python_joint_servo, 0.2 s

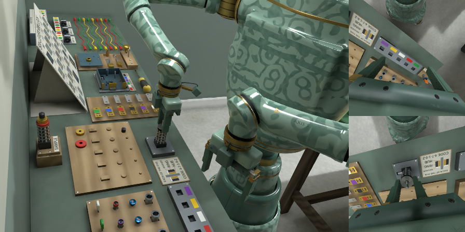R joints 96 48 -126 130 87 -75 131, 318 -212 87, 0 -1 -100, 40 92 -1, 32. L joints 85 29 -96 109 109 -99 111, 407 91 145, 0 0 -100, 1 100 0, 110. Torso joints 378. Base. Camera 935 341 688, -64 -53 -56, -71 69 15
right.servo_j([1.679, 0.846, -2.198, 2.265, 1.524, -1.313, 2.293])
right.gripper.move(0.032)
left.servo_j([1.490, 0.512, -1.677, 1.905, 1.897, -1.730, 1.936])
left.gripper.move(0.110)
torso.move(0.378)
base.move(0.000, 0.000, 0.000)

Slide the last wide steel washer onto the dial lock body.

right.servo_j([1.680, 0.845, -2.198, 2.264, 1.526, -1.313, 2.292])
right.gripper.move(0.061)
